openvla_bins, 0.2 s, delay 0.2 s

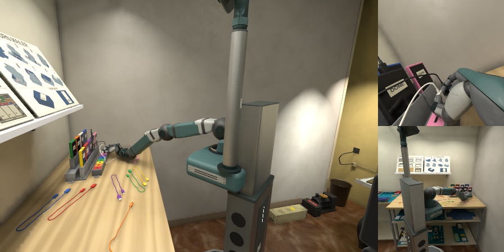R -610 173 1321, -98 20 -8, -15 -38 91, 2, tips 21 36 106, 19 60 108, 6 45 63. Base. Camera 501, 3 -98 -20

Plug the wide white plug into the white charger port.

128 128 128 128 128 128 0 129 113 136 125 142 137 128 128 128 128 128 128
